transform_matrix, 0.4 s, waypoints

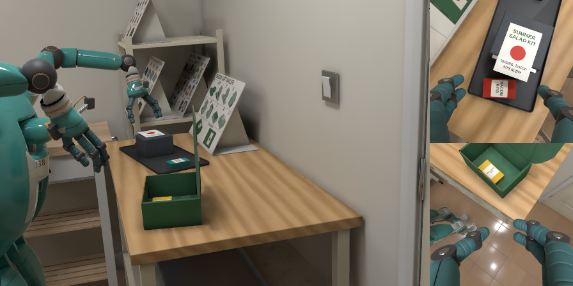R 374 -385 218, 29 32 -90, 76 -65 2, 36, tips 0 -27 146, 12 26 147, -12 26 147. L 410 556 131, 25 -29 -92, -76 -65 0, 111, tips 0 65 146, 12 -64 147, -12 -63 147. Base. Camera 624 -1535 539, 3 97 -25, 100 -5 -6
right matrix: 0.580 0.760 0.292 0.374 0.690 -0.649 0.319 -0.385 0.432 0.016 -0.902 0.218; gripper: 0.036; thumb: 0.000 -0.027 0.146; index: 0.012 0.026 0.147; middle: -0.012 0.026 0.147
left matrix: 0.597 -0.763 0.247 0.410 -0.705 -0.646 -0.293 0.556 0.384 0.000 -0.924 0.131; gripper: 0.111; thumb: 0.000 0.065 0.146; index: 0.012 -0.064 0.147; middle: -0.012 -0.063 0.147
base: 0.000 0.000 0.000

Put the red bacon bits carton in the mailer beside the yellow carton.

left matrix: 0.597 -0.763 0.248 0.411 -0.705 -0.646 -0.293 0.557 0.384 0.001 -0.924 0.115; gripper: 0.110; thumb: 0.000 0.063 0.146; index: 0.012 -0.063 0.147
